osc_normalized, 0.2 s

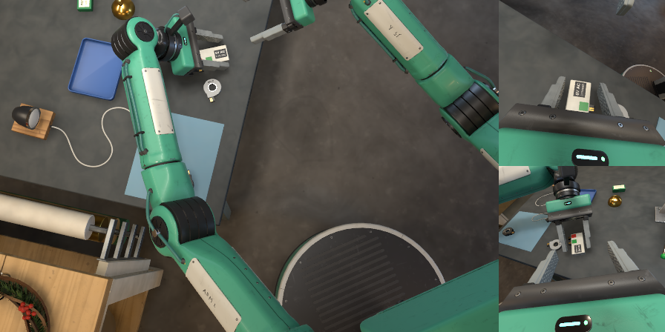R 758 81 996, 17 85 -50, 98 -19 1, 85. L 751 163 908, -14 -75 -65, -98 18 1, 56. Camera 323 272 1933, 16 -7 -98, -39 -92 0

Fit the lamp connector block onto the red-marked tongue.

[-0.009, 0.042, -0.035, 0.000, 0.000, 0.000, -0.55, -0.067, 0.142, 0.121, -0.013, -0.015, 0.107, -0.01]
